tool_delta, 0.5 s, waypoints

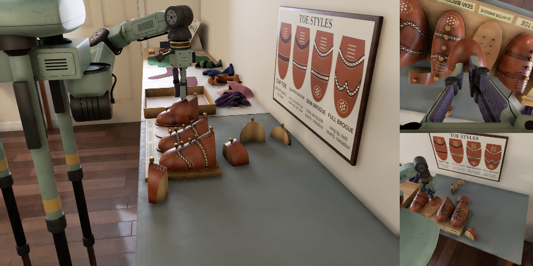R -66 318 1113, 0 100 0, -38 0 92, 9. Base. Camera 1312, -1 39 92, 100 1 0

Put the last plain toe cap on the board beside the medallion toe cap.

R533569577500500527492 B500500500
